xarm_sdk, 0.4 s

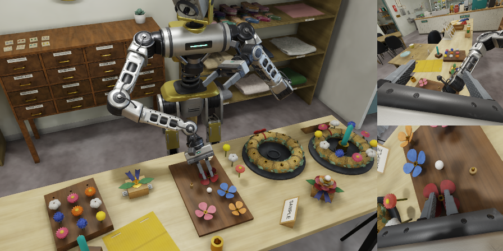R 491 -59 34, 54 24 -81, -5 -95 -32, 20. L 387 -12 391, 47 -83 -29, -86 -36 -37, 110. Base. Camera 1310 -348 975, -76 19 -62, 24 97 0
right.set_servo_cartesian([490.7, -58.8, 33.9, -158.3, -29.5, -14.4])
right.set_gripper_position(158)
left.set_servo_cartesian([387.1, -12.2, 391.3, -128.6, -62.1, -115.5])
left.set_gripper_position(850)
base.move(0.0, 0.0, 0.0)

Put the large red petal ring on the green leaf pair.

right.set_gripper_position(80)
left.set_servo_cartesian([387.1, -11.9, 391.2, -128.6, -62.1, -115.5])
base.move(-0.2, 0.0, 0.0)
